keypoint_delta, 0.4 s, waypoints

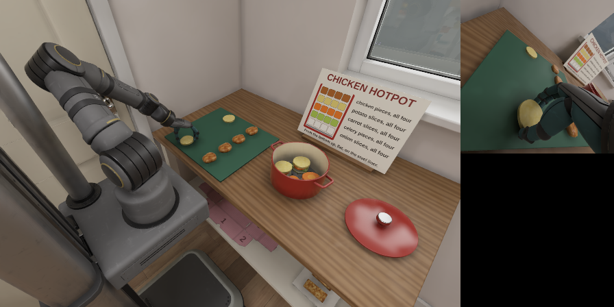R -203 595 760, 0 100 0, 97 0 24, 52, tips 13 6 105, 18 71 106, 3 70 105. Base. Camera 625, -3 67 74, 100 4 0

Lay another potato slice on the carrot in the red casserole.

R547437476512499507484499493t501506500i500496500m500498500 B500500500
